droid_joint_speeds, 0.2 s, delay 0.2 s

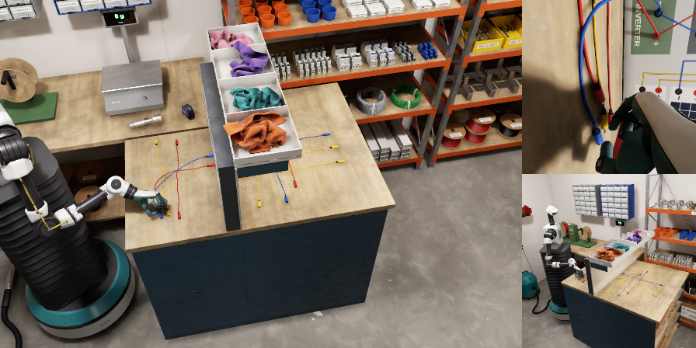R joints -10 18 103 -34 -59 8, 393 -454 21, -1 -73 -68, 99 -8 7, 7, tips 18 31 106, 18 63 107, 6 43 74, -9 40 66, -21 39 59. Torso joints 408. Base. Camera -52 -1787 1691, 41 54 -73, 78 -62 -3

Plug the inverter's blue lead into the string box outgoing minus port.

[-0.01, -0.02, -0.08, -0.05, 0.07, 0.06, 0.93, 0.000, 0.000, 0.000, 0.000, 0.000, 0.000, 0.000, 0.000, 0.000, 0.000, 0.000, 0.000, 0.000, 0.000, 0.000, 0.000, 0.000, 0.000, 0.00]
